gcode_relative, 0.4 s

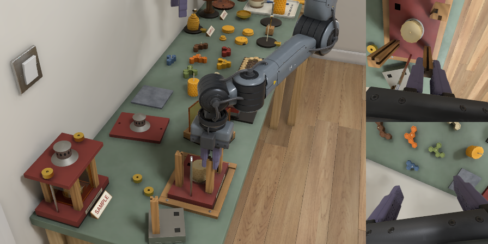R 218 -325 260, 0 0 -100, 0 100 0, 94. L 340 366 136, 0 0 -100, -81 59 0, 17. Base. Camera 639 1112 869, -23 -76 -60, -96 29 0

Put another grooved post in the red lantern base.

T2 G91 G1 X-0.6 Y0.4 Z-7.3 A0.0 B0.0 C0.0 S9.5
